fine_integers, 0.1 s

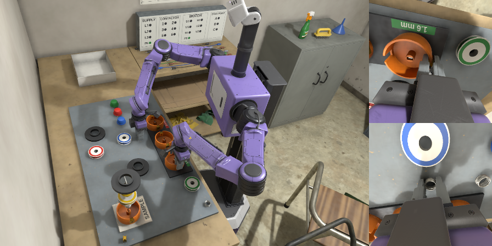R 503 -7 27, 0 0 -100, 20 -98 0, 25. L 351 231 54, 0 0 -100, -20 98 0, 11. Base. Camera 594 1008 1078, -22 -70 -68, -97 22 9
50345,-684,2743,-31245,-3141,-19,2459,35107,23066,5443,-3081,31243,1,1079,0,0,0

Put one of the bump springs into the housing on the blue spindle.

50249,-645,3829,-31242,-3136,-26,23,35119,23079,5528,-3057,31229,-22,2079,16,0,-5
